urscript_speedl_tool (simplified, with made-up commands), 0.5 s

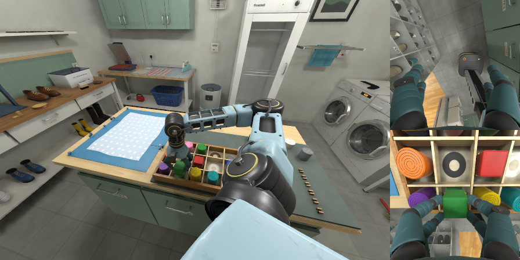R -68 482 357, 0 100 0, 98 0 -22, 41, tips 19 -28 130, 19 29 131, -19 29 131, -19 -28 131. L -432 245 -149, 0 100 0, 54 0 84, 112, tips 19 66 131, 19 -66 131, -19 -66 131, -19 66 131. Base. Head -57 38. Camera 584, 0 62 78, 100 0 0

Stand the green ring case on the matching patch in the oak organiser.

right: speedl(in_tool([0.000, 0.001, 0.037, 0.00, 0.00, 0.00]), a=5)
right: rq_move(197)
right: set_thumb([0.000, 0.000, 0.000])
right: set_index([0.000, 0.000, 0.000])
right: set_middle([0.000, 0.000, 0.000])
right: set_ring([0.000, 0.000, 0.000])
left: speedl(in_tool([0.000, 0.000, 0.000, 0.00, 0.00, 0.00]), a=5)
left: rq_move(0)
left: set_thumb([0.000, 0.000, 0.000])
left: set_index([0.000, 0.000, 0.000])
left: set_middle([0.000, 0.000, 0.000])
left: set_ring([0.000, 0.000, 0.000])
set_base([0.000, 0.000, 0.000])
set_head([0.00, 0.00])
